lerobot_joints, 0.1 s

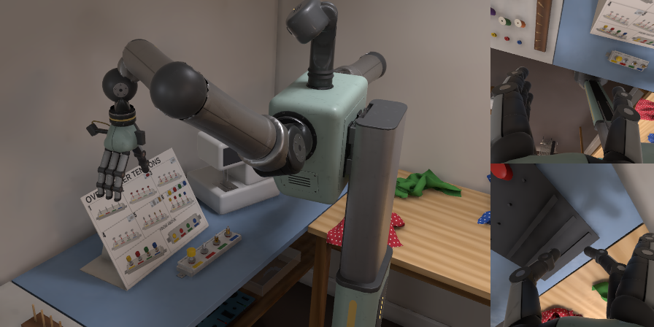R joints 77 100 -113 54 -61 22 -169, 154 -827 102, 0 0 -100, -78 -62 0, 37, tips 0 -28 144, 23 101 131, 0 27 146, -23 99 132. L joints 162 53 -141 121 -83 37 -128, 409 338 429, 0 0 -100, 0 -100 0, 126, tips 0 76 145, 23 -74 147, 0 -74 147, -23 -74 147. Torso joints 813. Base. Camera -324 1325 1047, 36 -83 -43, -91 -41 2
{"right_j1.pos": 76.9, "right_j2.pos": 99.7, "right_j3.pos": -113.0, "right_j4.pos": 53.9, "right_j5.pos": -60.7, "right_j6.pos": 22.1, "right_j7.pos": -169.0, "right_grip.pos": 30, "right_thumb_x.pos": 0.0, "right_thumb_y.pos": -28.4, "right_thumb_z.pos": 144.4, "right_index_x.pos": 23.0, "right_index_y.pos": 100.6, "right_index_z.pos": 131.0, "right_middle_x.pos": 0.0, "right_middle_y.pos": 26.6, "right_middle_z.pos": 146.2, "right_ring_x.pos": -23.0, "right_ring_y.pos": 99.2, "right_ring_z.pos": 132.2, "left_j1.pos": 161.9, "left_j2.pos": 53.2, "left_j3.pos": -141.4, "left_j4.pos": 121.5, "left_j5.pos": -82.8, "left_j6.pos": 37.4, "left_j7.pos": -127.8, "left_grip.pos": 100, "left_thumb_x.pos": 0.0, "left_thumb_y.pos": 75.7, "left_thumb_z.pos": 144.9, "left_index_x.pos": 23.0, "left_index_y.pos": -74.0, "left_index_z.pos": 146.6, "left_middle_x.pos": 0.0, "left_middle_y.pos": -74.0, "left_middle_z.pos": 146.6, "left_ring_x.pos": -23.0, "left_ring_y.pos": -74.0, "left_ring_z.pos": 146.6, "t1.pos": 813.1, "forward.pos": 0.0, "left.pos": 0.0, "turn_left.pos": 0.0}

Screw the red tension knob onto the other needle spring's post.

{"right_j1.pos": 76.8, "right_j2.pos": 99.2, "right_j3.pos": -113.2, "right_j4.pos": 53.5, "right_j5.pos": -60.6, "right_j6.pos": 22.3, "right_j7.pos": -168.8, "right_grip.pos": 30, "right_thumb_x.pos": 0.0, "right_thumb_y.pos": -28.3, "right_thumb_z.pos": 144.3, "right_index_x.pos": 23.0, "right_index_y.pos": 103.5, "right_index_z.pos": 128.1, "right_middle_x.pos": 0.0, "right_middle_y.pos": 26.8, "right_middle_z.pos": 146.3, "right_ring_x.pos": -23.0, "right_ring_y.pos": 103.2, "right_ring_z.pos": 128.3, "left_j1.pos": 161.3, "left_j2.pos": 52.7, "left_j3.pos": -141.4, "left_j4.pos": 121.0, "left_j5.pos": -82.5, "left_j6.pos": 37.4, "left_j7.pos": -127.9, "left_grip.pos": 100, "left_thumb_x.pos": 0.0, "left_thumb_y.pos": 75.7, "left_thumb_z.pos": 144.9, "left_index_x.pos": 23.0, "left_index_y.pos": -74.0, "left_index_z.pos": 146.6, "left_middle_x.pos": 0.0, "left_middle_y.pos": -74.0, "left_middle_z.pos": 146.6, "left_ring_x.pos": -23.0, "left_ring_y.pos": -74.0, "left_ring_z.pos": 146.6, "t1.pos": 813.1, "forward.pos": 6.5, "left.pos": -1.2, "turn_left.pos": 0.0}
